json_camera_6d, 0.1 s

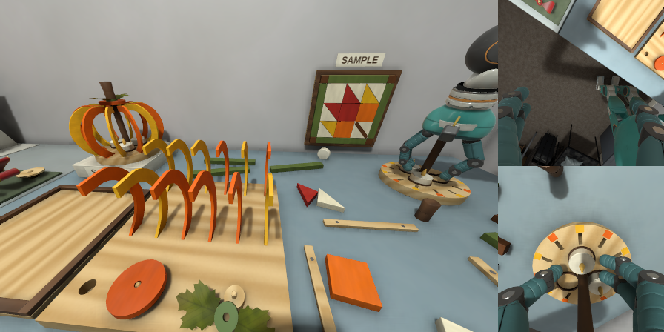R 423 6 394, 12 81 57, -66 -37 66, 46, tips 0 -32 146, 12 31 146, -12 31 146. L -417 -35 -106, 0 88 48, 90 -21 38, 126, tips 0 75 145, 12 -74 147, -12 -74 147. Base. Head -25 29. Camera 234, 0 -88 -48
{"right": {"position": [0.423, 0.006, 0.394], "rotation": [-0.745, 0.453, -0.489, -0.656, -0.371, 0.657], "gripper": 0.046, "thumb": [0.000, -0.032, 0.146], "index": [0.012, 0.031, 0.146], "middle": [-0.012, 0.031, 0.146]}, "left": {"position": [-0.417, -0.035, -0.106], "rotation": [-0.429, -0.436, 0.791, 0.903, -0.207, 0.376], "gripper": 0.126, "thumb": [0.000, 0.075, 0.145], "index": [0.012, -0.074, 0.147], "middle": [-0.012, -0.074, 0.147]}, "base": [0.000, 0.000, 0.000], "head": [-0.441, 0.499]}

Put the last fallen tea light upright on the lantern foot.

{"right": {"position": [0.419, -0.010, 0.380], "rotation": [-0.745, 0.453, -0.490, -0.657, -0.371, 0.656], "gripper": 0.046, "thumb": [0.000, -0.033, 0.146], "index": [0.012, 0.031, 0.146], "middle": [-0.012, 0.031, 0.146]}, "left": {"position": [-0.417, -0.035, -0.106], "rotation": [-0.429, -0.436, 0.791, 0.903, -0.207, 0.376], "gripper": 0.126, "thumb": [0.000, 0.075, 0.145], "index": [0.012, -0.074, 0.147], "middle": [-0.012, -0.074, 0.147]}, "base": [0.000, 0.000, 0.000], "head": [-0.441, 0.499]}
